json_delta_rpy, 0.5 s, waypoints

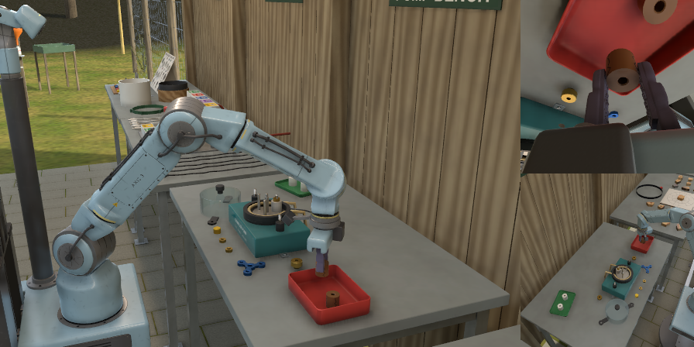R 577 -229 85, 0 0 -100, -62 -79 0, 28. Base. Camera 91 -1230 671, 30 90 -32, 95 -32 -1

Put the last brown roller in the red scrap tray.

{"arm": {"position": {"x": 1.2, "y": -0.5, "z": -35.8}, "grip": 0.25}}
